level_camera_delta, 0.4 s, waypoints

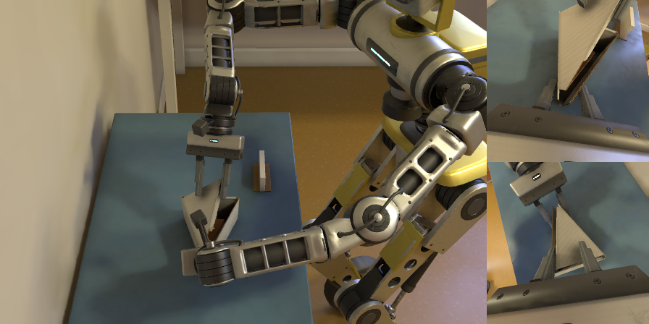R -62 965 1080, -10 82 -57, -98 1 18, 41. L -66 1048 980, -10 66 74, 99 0 13, 42. Base. Camera 1835, 0 63 77, 100 0 0

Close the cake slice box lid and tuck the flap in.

R504507500496508508499 L500500500500500500499 B500500500
